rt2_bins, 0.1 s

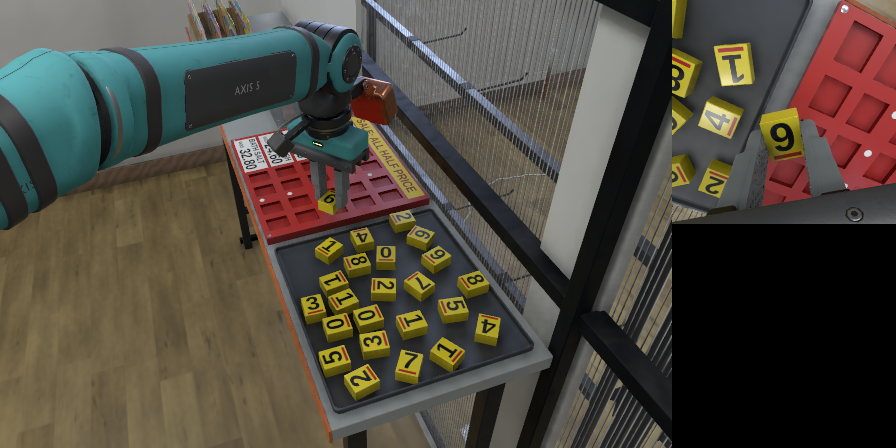R 414 589 70, 0 0 -100, -83 55 0, 27. Camera 449 -105 606, -3 76 -65, 100 1 -4

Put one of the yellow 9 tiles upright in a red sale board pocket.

0 131 132 128 128 128 152 255
